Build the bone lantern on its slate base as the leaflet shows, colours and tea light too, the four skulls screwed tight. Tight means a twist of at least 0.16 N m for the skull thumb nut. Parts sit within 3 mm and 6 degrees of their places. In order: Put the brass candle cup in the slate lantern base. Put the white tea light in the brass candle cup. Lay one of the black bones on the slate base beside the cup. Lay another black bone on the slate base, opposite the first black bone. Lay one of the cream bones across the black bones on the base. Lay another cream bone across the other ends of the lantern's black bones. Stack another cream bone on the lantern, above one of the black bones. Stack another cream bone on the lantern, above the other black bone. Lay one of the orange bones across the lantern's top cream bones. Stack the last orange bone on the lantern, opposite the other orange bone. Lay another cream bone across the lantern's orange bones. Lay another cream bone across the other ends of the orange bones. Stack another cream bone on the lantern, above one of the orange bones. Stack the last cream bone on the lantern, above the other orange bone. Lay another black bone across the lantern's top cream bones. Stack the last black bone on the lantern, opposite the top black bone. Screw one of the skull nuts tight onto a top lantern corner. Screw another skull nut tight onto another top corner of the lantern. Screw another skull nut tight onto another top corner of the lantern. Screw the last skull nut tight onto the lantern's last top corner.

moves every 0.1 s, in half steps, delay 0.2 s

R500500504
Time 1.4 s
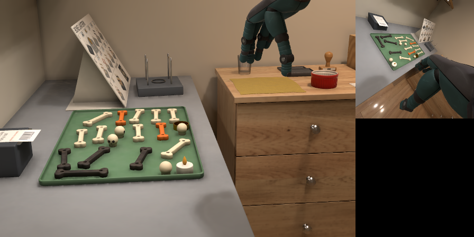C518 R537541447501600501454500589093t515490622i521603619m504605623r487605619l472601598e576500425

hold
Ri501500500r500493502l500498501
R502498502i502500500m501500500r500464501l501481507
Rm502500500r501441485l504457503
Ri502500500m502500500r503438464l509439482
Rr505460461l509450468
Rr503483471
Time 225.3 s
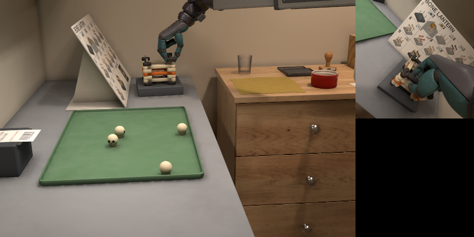C518 R490579654500600500402500479014t514533622i523563622m507561624r492529564l483531556e533526645

R498498500r500501507l500500509
R498490500t501499500m500502499r500501505l500500506
R500482500t501503500i500503501m500497500r499502509l500502511
R500486502t501505500i500500501m500495500
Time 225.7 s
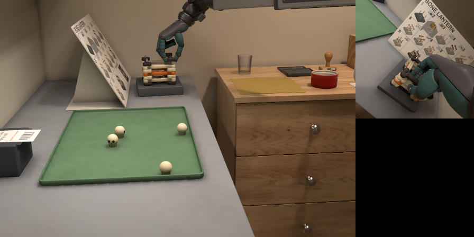C518 R490578654500600500402500479022t514530622i523568622m507567623r492530571l482531563e532525645

Rt500505500r500501505
Rt500504500i500495500m500495500
Rt500504500i500494500m500495500
Ri500494499m500495500
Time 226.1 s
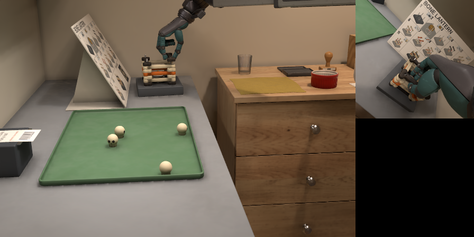C518 R490577655500600500402500479016t515534622i523568623m507562623r491531578l482532570e533523645

Rt500498500i500495499m499500500
Ri500496499
Ri500498500
R500500500t500505499i500502501m500496499
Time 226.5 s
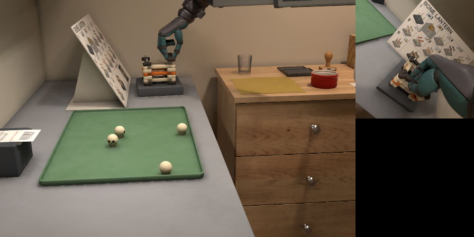C518 R490576655500600500402500479012t515533622i523561622m506561623r492531578l482532570e533523645

Rt501510497i499500500m500493498r500499496l501500498
Rt501512496i499498499m500492497l501499496
Rr500499496l502499496
Ri500497499m500492497r500499496l502499496
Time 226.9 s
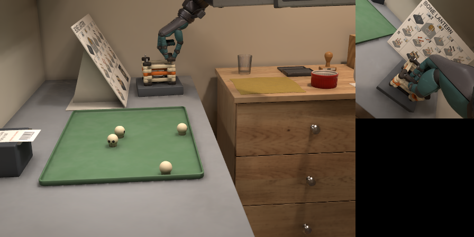C518 R490577655500600500402500479010t515536622i523562623m506560623r492531577l482532569e533523645

Rr500499496l502500496
Rm499492497r500499496l501499496
Rr500499496l501499496
Rr500499496l500499496
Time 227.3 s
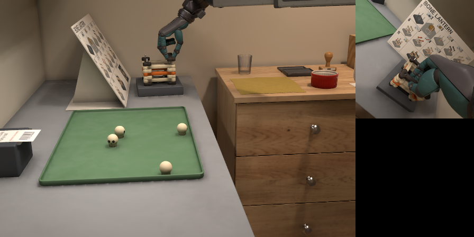C518 R490577655500600500402500479009t515536621i523561622m507560624r492530573l484531564e533523645

hold
R498502502t501509497r500499496
R498506502r500499496l500501499
R500510500
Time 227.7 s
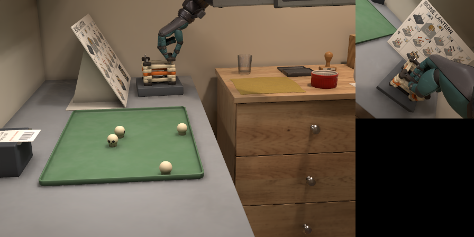C518 R490577655500600500402500479009t515536621i523561622m506559624r492529569l484530559e532523645

R500510500
R500510500r500500497l500501499
R500508500
R500506500
